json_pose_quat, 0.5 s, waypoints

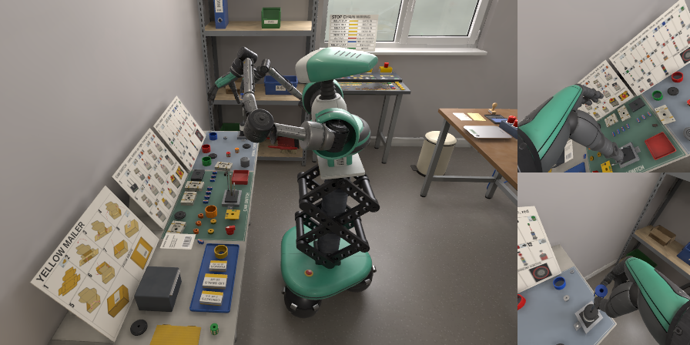R 474 -496 275, 33 22 -92, 54 -84 -1, 9, tips 15 30 124, 15 65 125, 7 44 66, -10 41 59, -22 40 53. L 497 -9 421, 0 0 -100, -100 0 0, 96, tips 15 12 123, 21 -106 124, 4 -106 125, -13 -107 122, -28 -104 102. Base. Camera 264 1346 942, 6 -83 -55, -100 -6 -1
{"right": {"position": [0.474, -0.496, 0.275], "rotation": [0.059, -0.940, -0.277, -0.191], "gripper": 0.009, "thumb": [0.015, 0.030, 0.124], "index": [0.015, 0.065, 0.125], "middle": [0.007, 0.044, 0.066], "ring": [-0.010, 0.041, 0.059], "little": [-0.022, 0.040, 0.053]}, "left": {"position": [0.497, -0.009, 0.421], "rotation": [0.001, 0.707, -0.707, 0.001], "gripper": 0.096, "thumb": [0.015, 0.012, 0.123], "index": [0.021, -0.106, 0.124], "middle": [0.004, -0.106, 0.125], "ring": [-0.013, -0.107, 0.122], "little": [-0.028, -0.104, 0.102]}, "base": [0.000, 0.000, 0.000]}

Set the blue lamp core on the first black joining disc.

{"right": {"position": [0.475, -0.497, 0.181], "rotation": [0.056, -0.941, -0.276, -0.186], "gripper": 0.000, "thumb": [0.015, 0.036, 0.123], "index": [0.015, 0.059, 0.124], "middle": [0.007, 0.045, 0.067], "ring": [-0.010, 0.041, 0.060], "little": [-0.021, 0.041, 0.053]}, "left": {"rotation": [0.000, 0.707, -0.707, 0.000]}}
